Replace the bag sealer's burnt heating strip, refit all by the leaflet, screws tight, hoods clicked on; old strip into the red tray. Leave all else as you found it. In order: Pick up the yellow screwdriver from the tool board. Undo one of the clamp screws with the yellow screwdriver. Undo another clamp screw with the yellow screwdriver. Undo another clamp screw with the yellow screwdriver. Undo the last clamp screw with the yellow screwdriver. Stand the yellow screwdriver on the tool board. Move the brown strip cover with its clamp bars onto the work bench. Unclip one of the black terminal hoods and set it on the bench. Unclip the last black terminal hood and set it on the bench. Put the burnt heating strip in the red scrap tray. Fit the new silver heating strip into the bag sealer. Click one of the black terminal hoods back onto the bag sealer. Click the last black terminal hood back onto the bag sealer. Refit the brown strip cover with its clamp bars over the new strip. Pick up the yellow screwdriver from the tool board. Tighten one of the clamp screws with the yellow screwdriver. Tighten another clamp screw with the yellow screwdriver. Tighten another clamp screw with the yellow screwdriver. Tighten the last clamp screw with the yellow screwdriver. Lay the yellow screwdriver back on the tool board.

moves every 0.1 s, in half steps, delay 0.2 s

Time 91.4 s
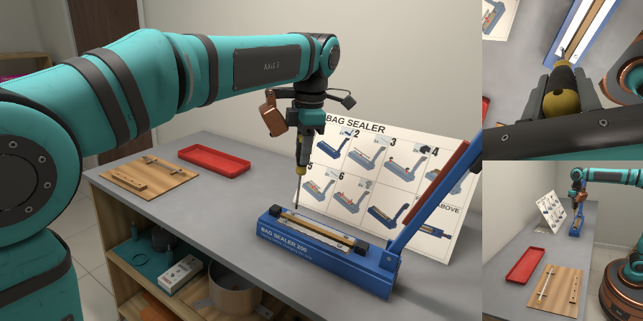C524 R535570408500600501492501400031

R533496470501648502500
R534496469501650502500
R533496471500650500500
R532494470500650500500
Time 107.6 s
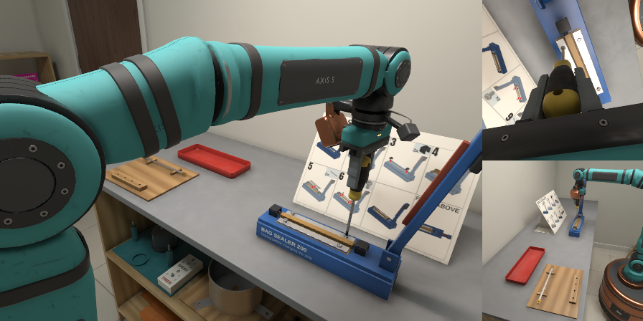C524 R561575388502600500438501421031

R497500499498354501500
R498500499500356500500
R498496498500386500500
R496490497
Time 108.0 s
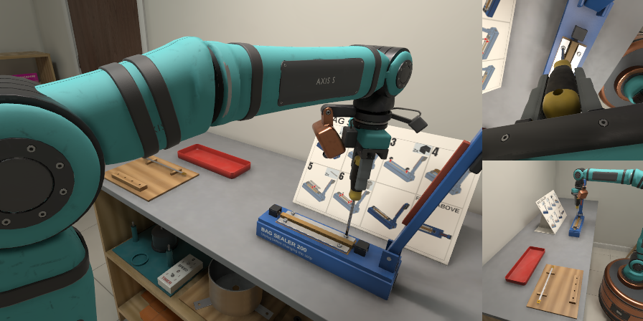C524 R561575388501600501504500400031

R496486499500500500500
R496488498500566500500
R496492498500612500500
R498498499500634500500
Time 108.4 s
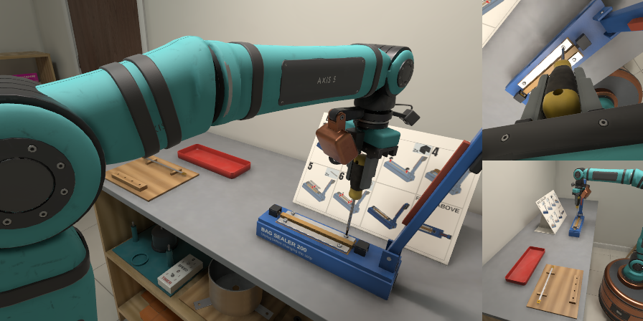C524 R561573388501600501530501404031

R498500500500642500500
R498498500500644500500
R498498499502644499500
R497496499502642499500
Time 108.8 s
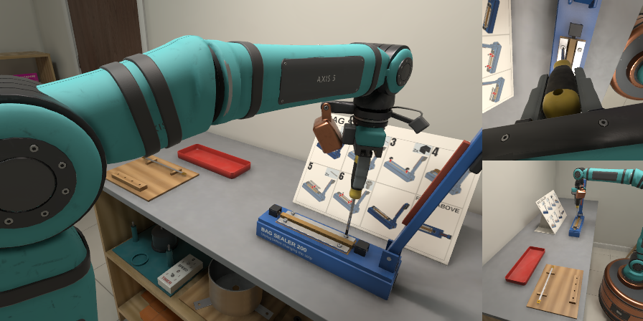C524 R561574388501600500455500411031

R499498498502642499500
R498496499500644500500
R498498499500644500500
R498496499500644500500
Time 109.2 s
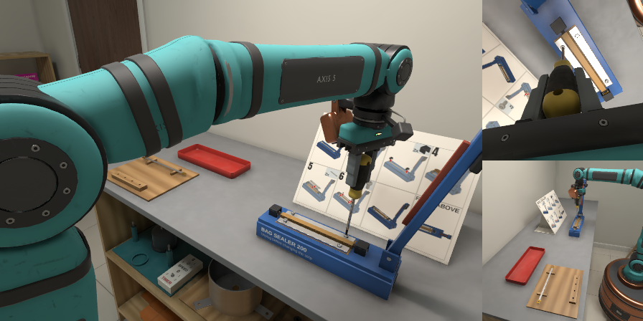C524 R561574388501600499404500470031

R498498498500644498500
R498496498500644498500
R497498499500644500500
R497496499500644500500
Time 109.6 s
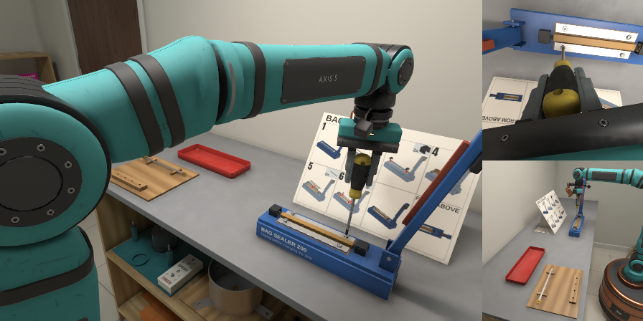C524 R561574388500600499408500540031

R499498498500644500500
R497496498500644500500
R496496498500644500500
R497496497500644500500
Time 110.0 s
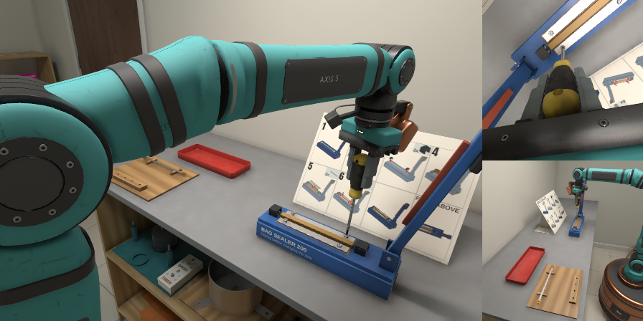C524 R561574388499600499475500597031

R498498498500644500500
R498498498500644500500
R497498499500644500500
R496496498498644501500
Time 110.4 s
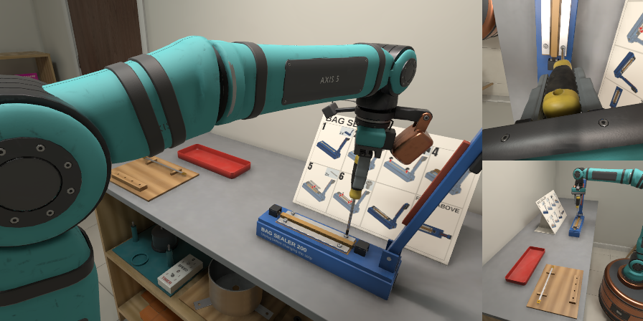C524 R561574388499600500544500590031

R496498498499620501500
R497504498500576500500
R498506499500536500500
hold
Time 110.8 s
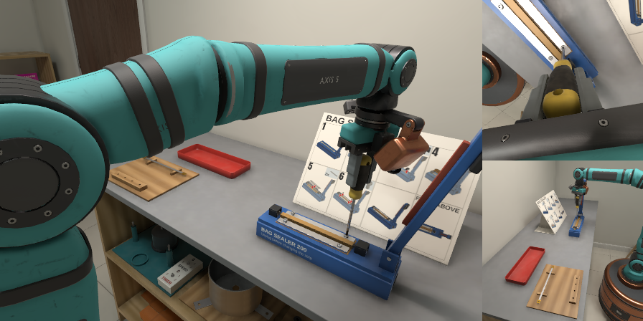C524 R561574388499600501593501536031

hold
hold
hold
R496500499500454500500
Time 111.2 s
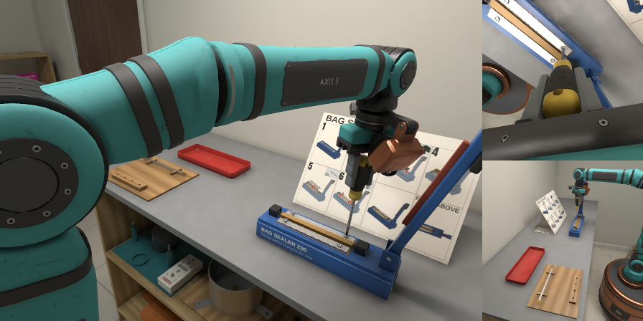C524 R561574388499600501596501527031

R498500499500410500500
R498500499500372500500
R498500499500360500500
R498500499500354500500
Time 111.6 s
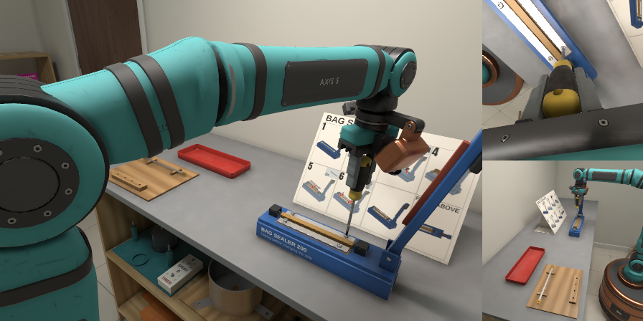C524 R561574388498600501580501560031

R497500500500354500500
R497500499500354500500
R497500499500354500500
R496500499500354500500
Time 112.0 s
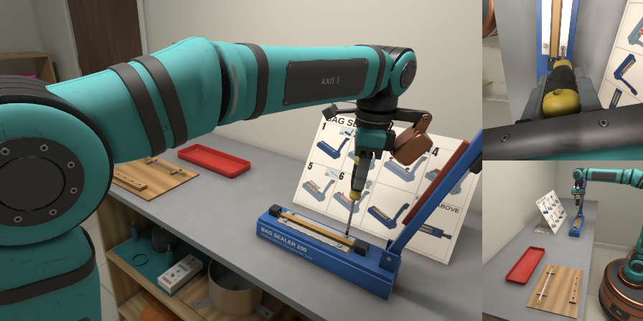C524 R561574388498600499513501599031

R496500500500354500500
R496500499500354500500
R498500499500354500500
R498500499500354500500
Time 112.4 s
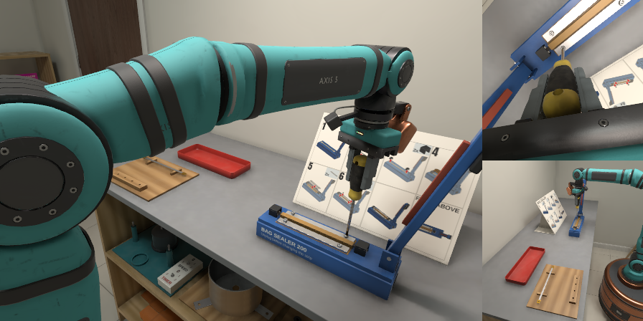C524 R561574388500600498438501578031

R497500500500352500500
R497500499500352500500
R498500499500354500500
R498500498500354502500
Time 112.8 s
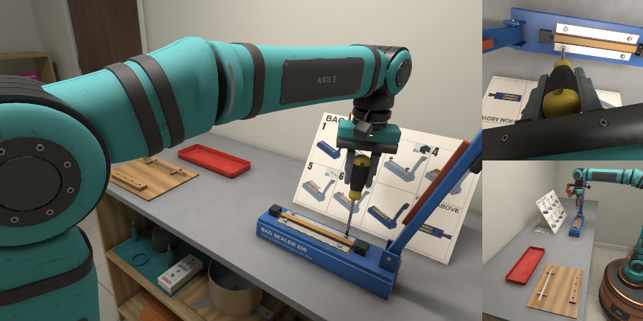C524 R561574388501600498400501508031

R498500498500354502500
R497500497500354500500
R497500498500354500500
R497500497500354500500
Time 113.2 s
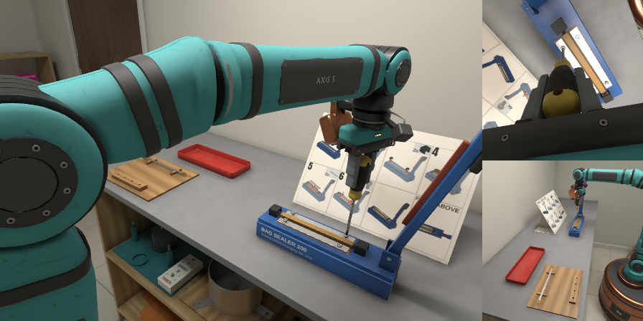C524 R561574388501600499425501434031

R498500497498354501500
R496500497498354501500
R498500499500356500500
R498496498500390500500
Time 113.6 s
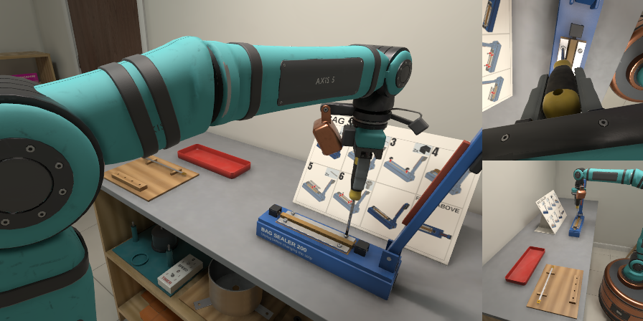C524 R561574388501600501486501401031

R498488498
R496486499500508500500
R496488498500570500500
R496492500500614500500
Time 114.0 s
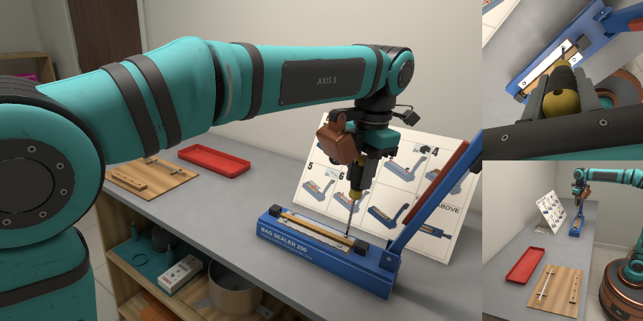C524 R561574388500600501539501408031

R498498499500634500500
R498500500500642500500
R498500498500644500500
R498498499500644500500
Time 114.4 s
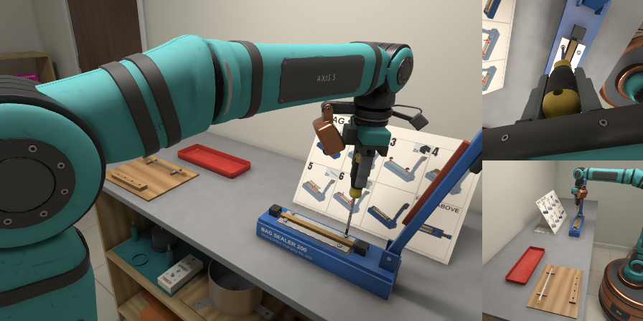C524 R561573388501600500482500402031

R497498499502644499500
R497496500502644499500
R498496499501644498500
R498496499500644500500
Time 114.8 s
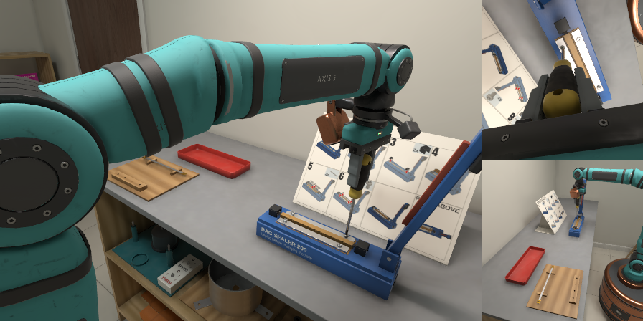C524 R561574388501600499411500454031

R498498499500644500500
R498498498500644500500
R498498498500644500500
R499496498500644500500
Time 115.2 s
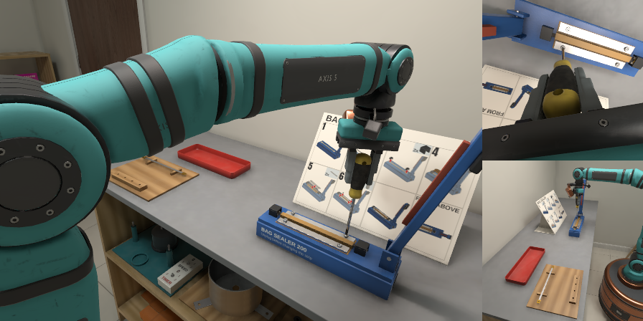C524 R561574388500600499405500532031

R499496498500644500500
R499496499499642499500
R497498498498642499500
R496498498498644499500
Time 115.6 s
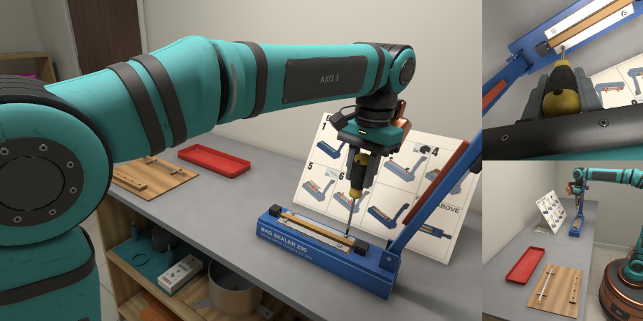C524 R561573388499600499458500591031

R496498499500644500500
R496496498500644500500
R496496499500644500500
R497496497500644500500
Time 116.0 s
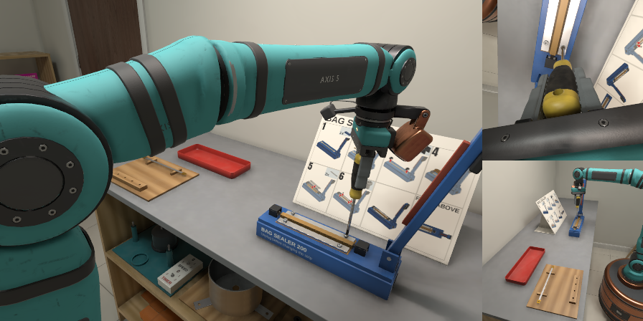C524 R561574388499600500536501593031

R497496499500644500500
R499500499500616500500
R498504499500572500500
R496506498500504500500
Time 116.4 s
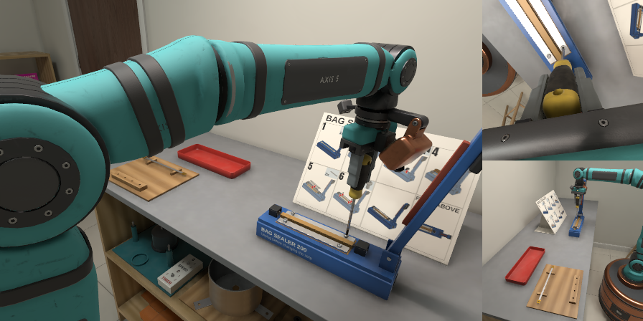C524 R561574388499600501591501541031

R496504499500440500500
R498500499500392500500
R498500499500366500500
R498500499500358500500
